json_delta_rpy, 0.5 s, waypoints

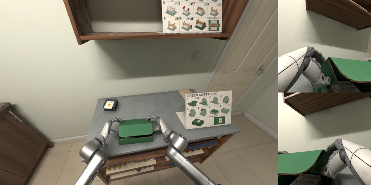R 558 -80 127, 35 78 -52, 88 -8 47, 32, tips 15 30 132, 25 75 134, 7 82 135, -11 89 131. L 545 116 126, 45 -73 -52, -86 -20 -46, 46, tips 14 -20 134, 25 -80 135, 7 -84 135, -11 -88 131. Base. Camera 141 -4 715, 81 -2 -59, -3 -100 0

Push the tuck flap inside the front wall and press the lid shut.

{"right": {"position": {"x": -0.5, "y": 1.0, "z": -0.5}, "rotation": {"roll": 0.0, "pitch": 0.1, "yaw": -0.1}, "grip": 0.29, "thumb": {"thumb_x": -2.3, "thumb_y": -3.2, "thumb_z": 0.5}, "index": {"index_x": 0.1, "index_y": -2.7, "index_z": 0.8}, "middle": {"middle_x": -0.2, "middle_y": -5.8, "middle_z": -0.1}, "ring": {"ring_x": 0.0, "ring_y": -2.2, "ring_z": 0.0}}, "left": {"position": {"x": -12.1, "y": 45.8, "z": 33.2}, "rotation": {"roll": 6.5, "pitch": 12.4, "yaw": -0.6}, "grip": 0.57, "thumb": {"thumb_x": -1.0, "thumb_y": 7.0, "thumb_z": 0.0}, "index": {"index_x": 0.0, "index_y": -8.0, "index_z": 0.0}, "middle": {"middle_x": 0.0, "middle_y": -5.0, "middle_z": 0.0}, "ring": {"ring_x": 0.0, "ring_y": -1.0, "ring_z": 0.0}}, "base": {"forward": 0.0, "left": 0.1, "turn_left": 0.0}}
